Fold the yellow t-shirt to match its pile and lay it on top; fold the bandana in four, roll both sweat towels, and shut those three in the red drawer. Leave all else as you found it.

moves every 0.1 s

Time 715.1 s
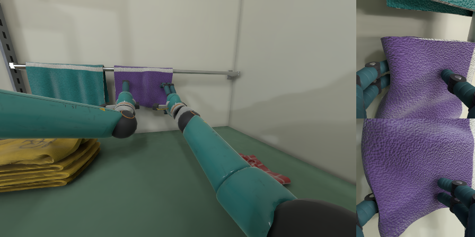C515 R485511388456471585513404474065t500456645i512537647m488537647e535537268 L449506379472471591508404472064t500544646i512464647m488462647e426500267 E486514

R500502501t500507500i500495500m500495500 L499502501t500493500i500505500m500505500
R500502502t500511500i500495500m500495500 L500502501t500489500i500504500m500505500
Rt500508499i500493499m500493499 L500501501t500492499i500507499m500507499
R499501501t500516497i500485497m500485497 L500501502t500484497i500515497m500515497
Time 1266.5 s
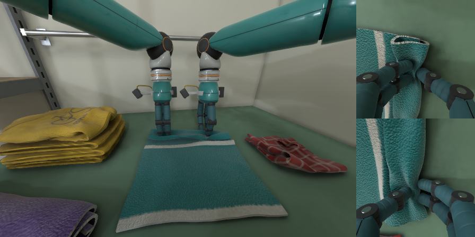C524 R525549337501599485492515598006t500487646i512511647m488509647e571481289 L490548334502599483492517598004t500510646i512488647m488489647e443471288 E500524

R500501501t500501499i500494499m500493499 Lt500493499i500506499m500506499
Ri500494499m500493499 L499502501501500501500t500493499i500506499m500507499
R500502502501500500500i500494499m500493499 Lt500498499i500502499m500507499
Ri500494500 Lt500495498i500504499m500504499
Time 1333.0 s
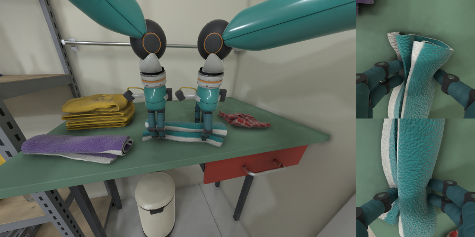C524 R521548336500597523500477597039t500468645i512525646m488524646e584475287 L486547336500597523500477597042t500534645i512475646m488475646e438448285 E500524

R500500496504500500500m500498501 L500500499501500500500
Ri500499501 Lt500500501
hold
L500501500
Ri500499500m500498500 Li500501500
hold
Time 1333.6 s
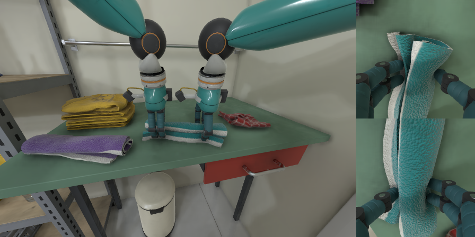C525 R522548335500597525500475597038t500469645i512525647m488523647e586475287 L486547336500597524500476597042t500535646i512476646m488476647e438448285 E500524

Ri500499500
R500501498499500500500t500498500i500501500m500501500 L500500498t500501500i500498500m500498500
R500501496498500500500t500495500i500507500m500508500 L500500495t500505500i500490501m500490501
R500501495t500491500i500514500m500516500 L500501495501500500500t500510500i500481501m500482501
R500501495t500490501i500515500m500516500 L500501496t500511500i500481500m500481500
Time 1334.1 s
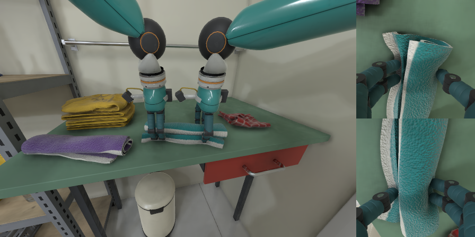C525 R521548334500597523500477597048t500465645i512531647m488530647e586475287 L486547335500597525500475597054t500540646i512468647m488468647e438447284 E500524

R500501496t500491501i500510500 L500501496i500483499m500484499
R500501497t500492501 L499503497i500486499m500487499
R500502497t500493500 L499503498499500500500i500488499m500489499
R500502497t500494500 Li500490500m500491499
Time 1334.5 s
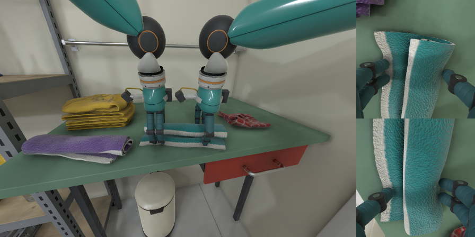C524 R521548332500597523500477597064t500459645i512540647m488540647e587475286 L486547333500597524500476597075t500547646i512455646m488454646e438446284 E500524

R500502497t500494500 Li500492500
R500502498 L500502500499499500500
R500502498 Lm500497500
L500502500500500500500
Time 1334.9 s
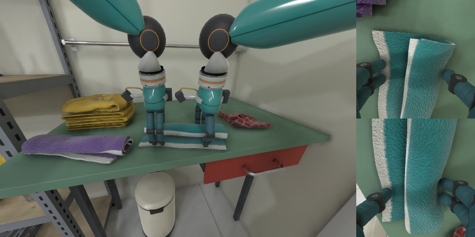C524 R521548331500597523500477597066t500458645i512541647m488540647e587475286 L486547333500597522499478597080t500547646i512451646m488449646e437447285 E500524

R500502500501500500500 Lt500498500i500502501m500503501
L499502500500500501500t500494500i500506501m500507501
R500502500502500500500t500496501 Lt500491500i500509501m500510501
L499502501500500500500t500492499
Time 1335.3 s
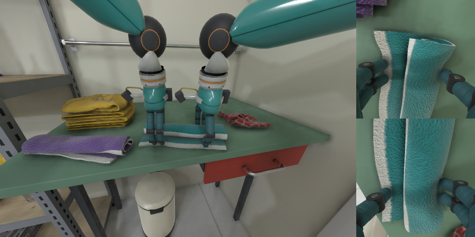C524 R521548331500597524500476597067t500457645i512541647m488540647e587475286 L486547333500598522500478598070t500542646i512455647m488455646e438447285 E500524

R500502500 Lt500494499i500507500m500507500
Lt500496500i500506500m500505500
Lt500497500m500504500
Rt500497500 Li500503500m500503500
